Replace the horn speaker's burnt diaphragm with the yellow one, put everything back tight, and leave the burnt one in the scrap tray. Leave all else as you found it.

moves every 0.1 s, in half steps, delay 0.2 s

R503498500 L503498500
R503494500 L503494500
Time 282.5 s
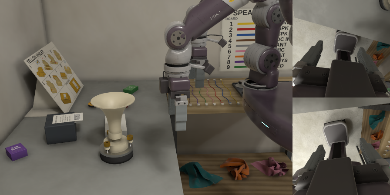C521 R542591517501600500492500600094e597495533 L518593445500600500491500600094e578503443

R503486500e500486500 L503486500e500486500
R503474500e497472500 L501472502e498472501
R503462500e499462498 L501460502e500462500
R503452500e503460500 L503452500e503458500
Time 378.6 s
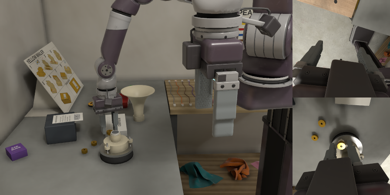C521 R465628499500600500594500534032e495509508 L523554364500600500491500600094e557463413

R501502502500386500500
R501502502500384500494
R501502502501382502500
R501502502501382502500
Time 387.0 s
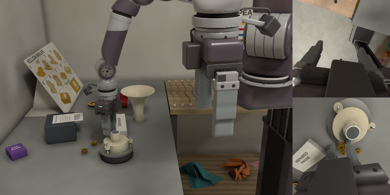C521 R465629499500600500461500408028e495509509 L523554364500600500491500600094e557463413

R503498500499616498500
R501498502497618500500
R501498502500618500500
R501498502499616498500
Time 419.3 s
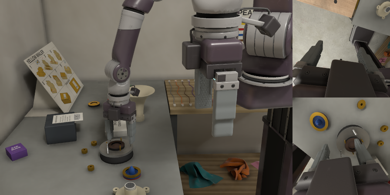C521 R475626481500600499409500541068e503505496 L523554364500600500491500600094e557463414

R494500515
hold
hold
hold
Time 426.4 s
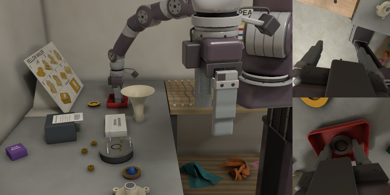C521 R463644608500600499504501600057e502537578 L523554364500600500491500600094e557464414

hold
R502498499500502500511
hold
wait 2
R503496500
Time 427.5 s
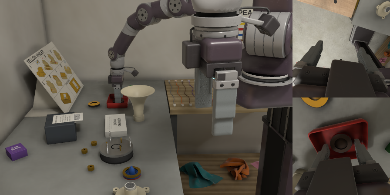C521 R463642608500600500505500600068e502534578 L523554364500600500491500600094e557464414

R503402497
R503400497
R503400500
R503400500
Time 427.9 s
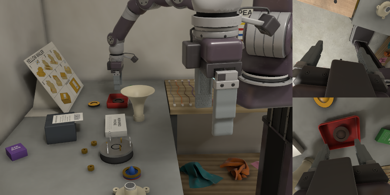C521 R463625608499600500505500600068e504517577 L523554364500600500491500600094e557464414

R503400497
R503406497
R502414499
R502436499
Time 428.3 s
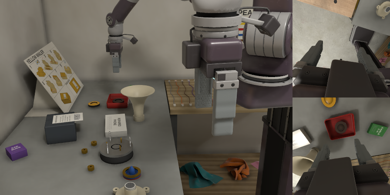C521 R463601608499600500505500600068e508501574 L523554364500600500491500600094e557464414

R503460500
R503480500
hold
hold
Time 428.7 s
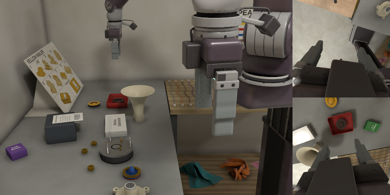C521 R463587608500600500505500600068e511494571 L523554364500600500491500600094e557464414

hold
B504499500
B516495500
B530491500
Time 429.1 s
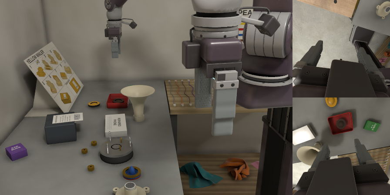C521 R463586608500600500505500600068e511494571 L523554364500600500491500600094e557464414

B540488500
B541487500
B534489500
B520494500
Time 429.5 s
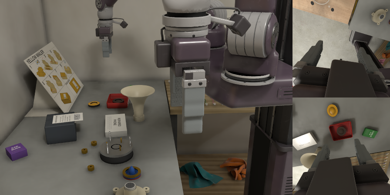C521 R449586611500600500505500600068e499494574 L509554367500600500491500600094e545464416

hold
hold
hold
hold
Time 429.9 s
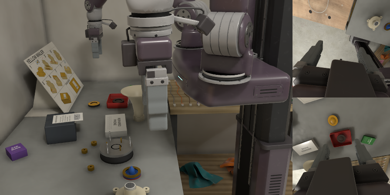C521 R442587613500600499505501600068e490493576 L502554369500600500491500600094e536463419

hold
hold
hold
hold
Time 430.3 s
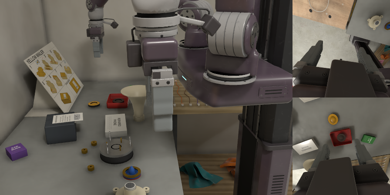C521 R442587613500600500505500600068e489494576 L502554369500600500491500600094e536464418

hold
hold
R488500489500496500500
R478500476500490500500
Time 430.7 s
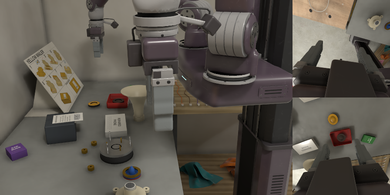C521 R442586613500600500505500600068e489493576 L502554369500600500491500600094e536463418

R471498467500486500500
R468498461501486502500
R476510470501490502500
R489526486500494500500
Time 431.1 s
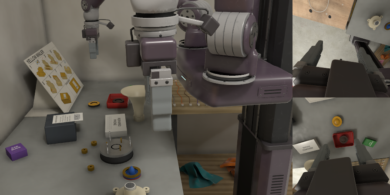C521 R437587607500600500497500600068e487494573 L502554369500600500491500600094e536464418

R497554497
R500582500
R500598500
R500604500
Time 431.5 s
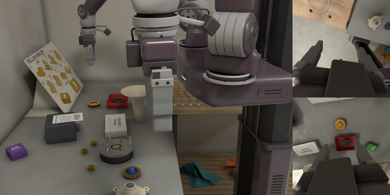C521 R434596604500600500493500600068e483499572 L502554369500600500491500600094e536464418

R501606502
R503604500
R503602500
R501592502
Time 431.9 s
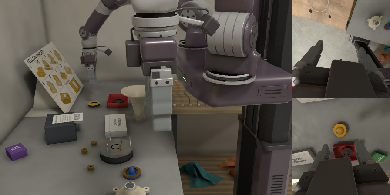C521 R434619604501600499493501600068e479514575 L502554369500600500491500600094e536464418

R500568500
R502542499
R502518499
R503504500
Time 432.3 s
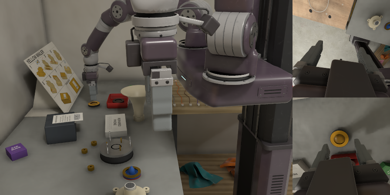C521 R434636604501600499493501600068e477531577 L502554369500600500491500600094e536464418

hold
hold
R500500497
R501506494
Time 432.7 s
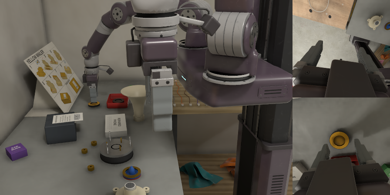C521 R434638604500600500493500600068e477533577 L502554369500600500491500600094e536463418

R502516493
R502526493
R502524496
R502516499
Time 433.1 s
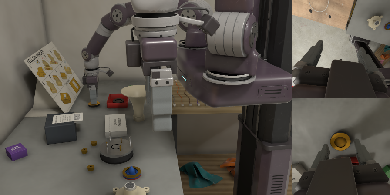C521 R434641603500600500493500600068e476535576 L502554369500600500491500600094e536464418

R503508500
hold
hold
R502498499
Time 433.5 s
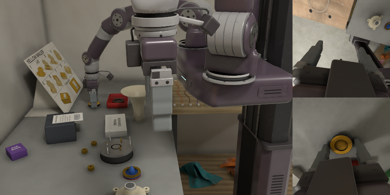C521 R434645603500600500493500600068e476539576 L502554369500600500491500600094e536464418

R502498499500500500482
hold
hold
hold
R502496499501500502493
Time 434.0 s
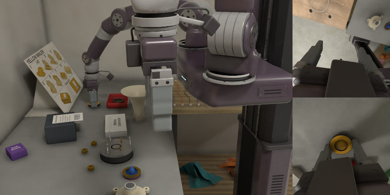C521 R434645603500600500493500600056e476539576 L502554369500600500491500600094e536464418

R502484499501500502504
R503468500500500500500
R503444500
R502422499
R503408497
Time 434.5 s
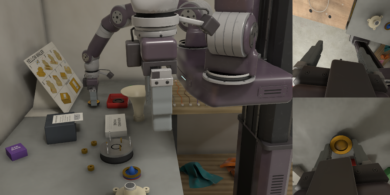C521 R434642603500600500493500600056e476535576 L502554369500600500491500600094e536463418

R503400497
R503398497
R503398497
R504398499
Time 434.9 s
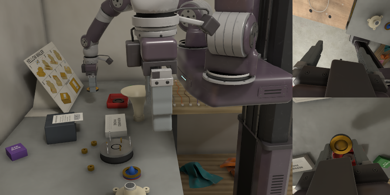C521 R434623603499600501493499600056e478518575 L502554369500600500491500600094e536463418

R504400499
R504404499
R503412497
R503436497
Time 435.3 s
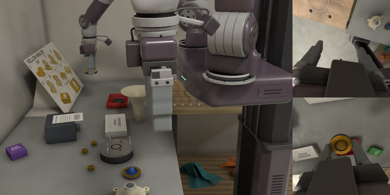C521 R434601603499600501493499600056e482502572 L502554369500600500491500600094e536464418

R502460499
R501480502
R501492502
hold
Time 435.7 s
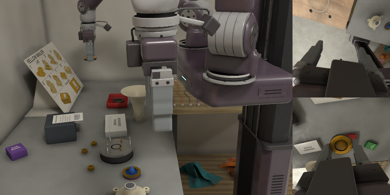C521 R434587603500600500493500600057e485494570 L502554369500600500491500600094e536464418

hold
hold
hold
B496501500
B484505501
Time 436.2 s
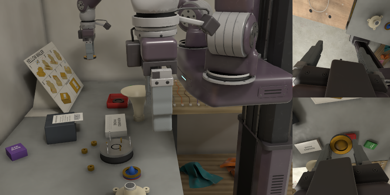C521 R434586603500600500493500600057e485494570 L502554369500600500491500600094e536464418

B469510502
B459513502
B457514502
B463512502
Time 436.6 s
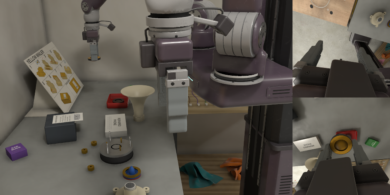C521 R439588602501600500493500600057e492494569 L507554368501600500491500600094e543463417

B476507501
hold
hold
hold
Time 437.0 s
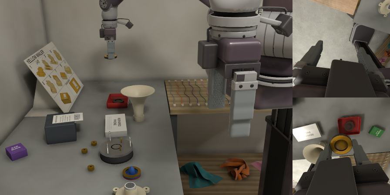C521 R459585596499600501493499600057e508494565 L529554363499600500490500600094e559464413

R503498500
hold
hold
hold
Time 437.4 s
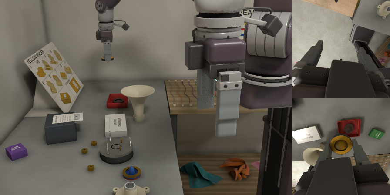C521 R456587597500600500492500600057e507494565 L525554364500600500490500600094e559464413

hold
R500500484500496500500
R505498462500490500500
R513496430500482500500
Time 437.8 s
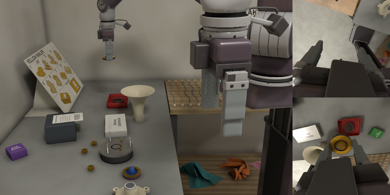C521 R456586597500600500492500600057e508494565 L526554363500600500490500600094e559464413

R517496404500476500500
R517496391500472500500
R515498385499470498500
R516500384499470498500
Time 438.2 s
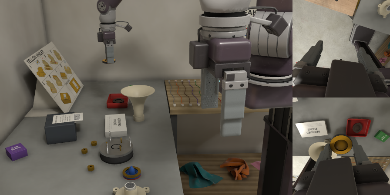C521 R459586580499600501477499597057e509488557 L526554363500600500490500600094e559463413

R518500385497470500500
R518498385497470500500
R518498385497470500500
R518504382499470498500
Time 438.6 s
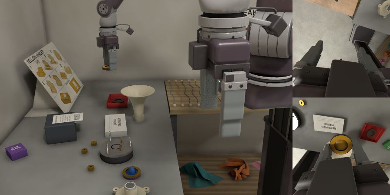C521 R462586555499600501456499590057e511481544 L526554363500600500490500600094e559464413

R516512384499470498500
R515540385497470500500
R515568385497470500500
R515592385497470500500
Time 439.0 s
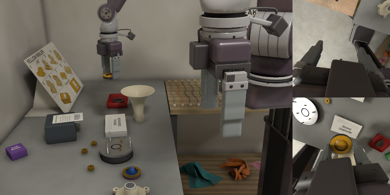C521 R465589529500600501437499577057e513479531 L526554363500600500490500600094e559464413

R515608385497470500500
R516610389498470501500
R516602396497472503500
R514578422497480503500
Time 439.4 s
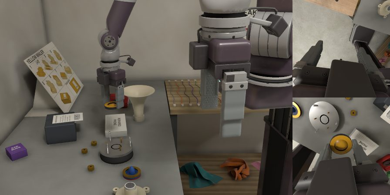C521 R468607507501600501423500563057e505491515 L526554363500600500490500600094e559464413

R509548451497488503500
R505522478
R501506494497498500500
hold
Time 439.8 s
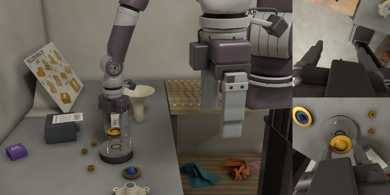C521 R471625489500600501413500550057e502505503 L526554363500600500490500600094e559463413

hold
hold
hold
R503498503
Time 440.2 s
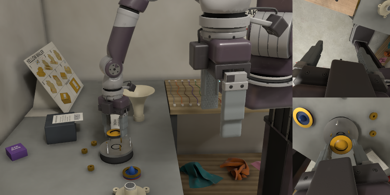C521 R471625489501600500413501550057e501506502 L526554363500600500490500600094e559463413

hold
hold
hold
R503502503
R503506503
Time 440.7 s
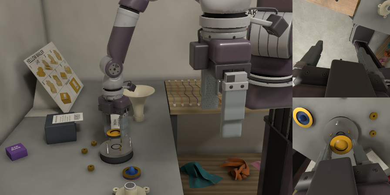C521 R471625489500600500413501550057e501506502 L526554363500600500490500600094e559463413

R503508503
R503510503
R501510502
R501510502
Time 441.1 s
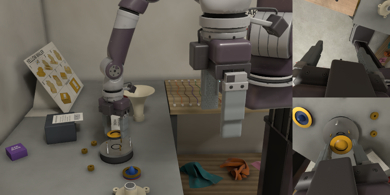C521 R471627489501600500413501550057e501507502 L526554363500600500490500600094e559464413

R501510502
R503510503
R503510503
R501510502
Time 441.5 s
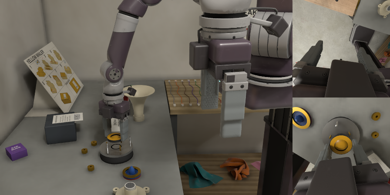C521 R471629489501600500413501550057e500509502 L526554363500600500490500600094e559463413

R501508502
R501508502
R501510502
R501510502
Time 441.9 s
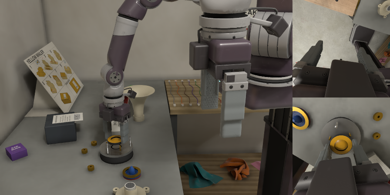C521 R471632490501600500413501550057e500511502 L526554363500600500490500600094e559463413

R501508502
R501508502
R503508503
R503508503
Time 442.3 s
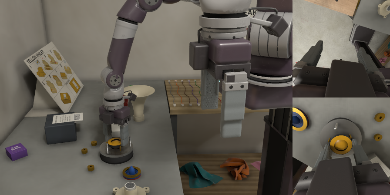C521 R471634489501600500413501550057e499513502 L526554363500600500490500600094e559463413

R501508502
R501508502
R501510502
R501506502
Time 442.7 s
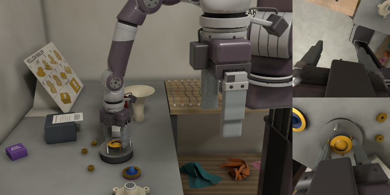C521 R471636490501600500413501550057e499515501 L526554363500600500490500600094e559463413

L503498503
R501498502
L500498503
hold
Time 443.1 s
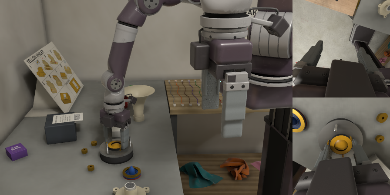C521 R471637490500600500413500550056e499516501 L526554363500600500490500600094e559463413

hold
hold
hold
R503498503500500500512
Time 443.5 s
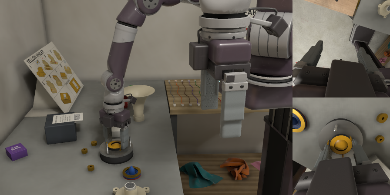C521 R471637489500600500413500550056e499516501 L526554363500600500490500600094e559464413

hold
hold
R503500500
R503492500
R501478502
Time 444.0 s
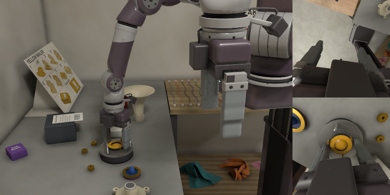C521 R471637490501600500413501550068e499516501 L526554363500600500490500600094e559464413

R501464502
R503454503
R504458499500498500500
R505474493500496500500
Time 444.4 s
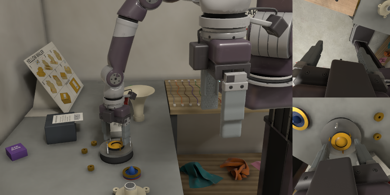C521 R471633489500600500413500550068e500512502 L526554363500600500490500600094e559464413

R512488477500492500500
R523496455500486500500
R535498435500480500500
R543498419500476500500
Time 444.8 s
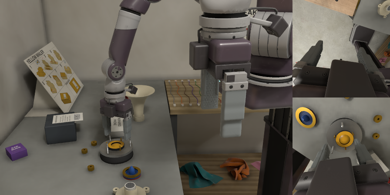C521 R473627486500600500411500545068e502507500 L526554363500600500490500600094e559464413

R544500415500474500500
R541504420500474500500
R533516439498480501500
R519532464497488500500
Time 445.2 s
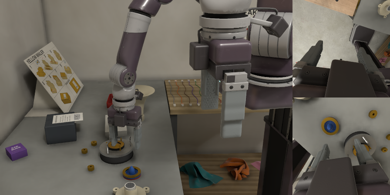C521 R481627470500600501405499531068e508507489 L526554363500600500490500600094e559463413

R510538484497494500500
R505534496
R503524500
hold
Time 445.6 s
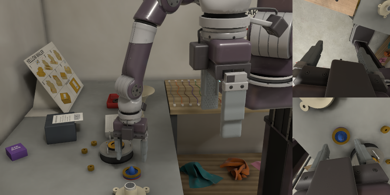C521 R485633461499600501402499520068e511513482 L526554363500600500490500600094e559463413

hold
R501498502500500500500
hold
hold
R501502502
